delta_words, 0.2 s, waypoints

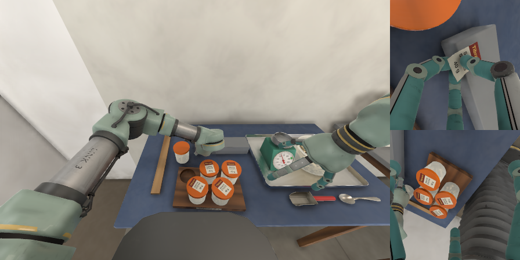R 290 346 228, -22 95 21, -13 18 -97, 142, tips 0 -83 146, 71 41 147, -71 41 146. L 30 525 464, -14 83 54, -20 -56 80, 8, tips 0 17 147, 8 -5 146, -8 -5 147. Base. Head 0 40. Camera 1368, 0 65 76, 100 0 0

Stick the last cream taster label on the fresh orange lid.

R right 0t500500500i500500500m500500500 L down 1 close 8t500492497i494503496m507504496 B500500500 E500500
